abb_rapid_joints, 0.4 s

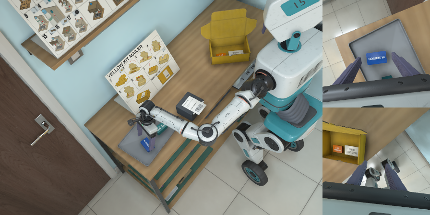R joints 148 61 -119 135 121 -79 107, 309 -201 181, 11 13 -98, -63 -76 -17, 59. L joints 131 98 -122 78 68 -91 67, 317 735 61, 1 28 -96, 100 -5 0, 99. Torso joints 253. Base. Camera -392 933 1400, 50 -24 -83, -62 -77 -15
T_ROB_R: MoveAbsJ [147.5,61.2,-119.3,135.4,120.9,-79.2,106.7], vmax, fine, tool0;
T_ROB_R: g_MoveTo 58.8;
T_ROB_L: MoveAbsJ [131.0,97.8,-122.1,78.2,68.3,-91.4,67.2], vmax, fine, tool0;
T_ROB_L: g_MoveTo 99.1;
Set_torso [253.4];
Set_base [0.0,0.0,0.0];

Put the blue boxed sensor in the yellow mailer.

T_ROB_L: MoveAbsJ [127.6,98.1,-125.6,77.8,69.9,-84.7,68.7], vmax, fine, tool0;
